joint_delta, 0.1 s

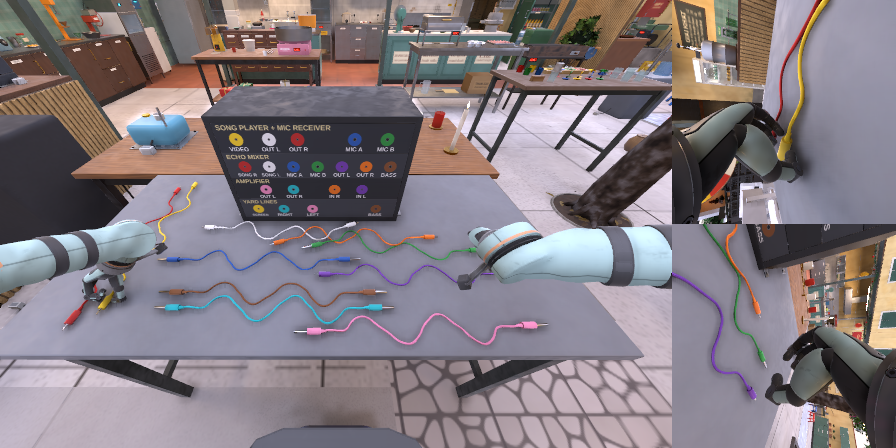R joints 95 84 -98 133 66 -98 100, 476 -331 118, 7 -52 -85, 100 4 5, 13, tips 14 21 91, 15 57 92, 5 37 63. L joints 71 76 -90 77 107 -119 141, 422 558 1, -53 7 -85, -4 -100 -6, 15, tips 14 -20 90, 14 -59 92, 5 -36 63. Torso joints 201. Base. Head 0 35. Camera 174 0 524, 70 0 -71, 0 -100 0

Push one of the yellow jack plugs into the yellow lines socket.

Rt500500500i500500500m500500500 L501500499501501499502493t501495500i501505500m500500499 B500500500 E499500
